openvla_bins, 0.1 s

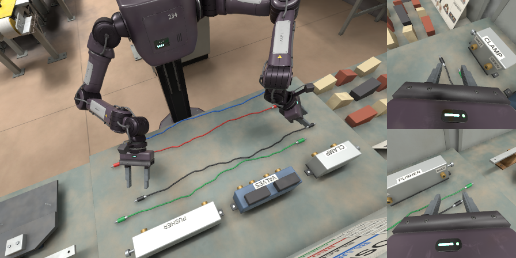R -200 198 687, -1 100 9, -99 -2 12, 54. L 450 -44 773, 78 42 46, -15 84 -51, 47. Base. Camera 783, -10 -54 -84

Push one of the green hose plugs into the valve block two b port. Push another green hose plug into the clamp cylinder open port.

123 137 130 133 135 140 116 127 136 130 127 124 122 102 128 128 128
